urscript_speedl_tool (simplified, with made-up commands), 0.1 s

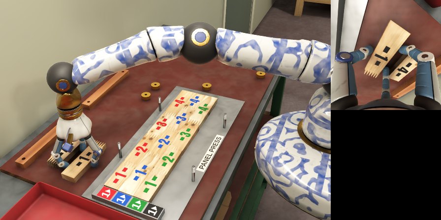R -251 691 758, 0 100 0, -89 0 46, 67, tips 0 -42 147, 36 21 146, -36 21 147. Base. Camera 722, -2 58 81, 100 3 0

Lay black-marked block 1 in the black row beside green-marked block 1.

speedl(in_tool([0.000, 0.000, 0.000, 0.00, 0.00, 0.00]), a=5)
rq_move(146)
set_thumb([0.000, 0.025, 0.000])
set_index([-0.028, -0.014, 0.000])
set_middle([0.021, -0.015, 0.000])
set_base([0.000, 0.000, 0.00])
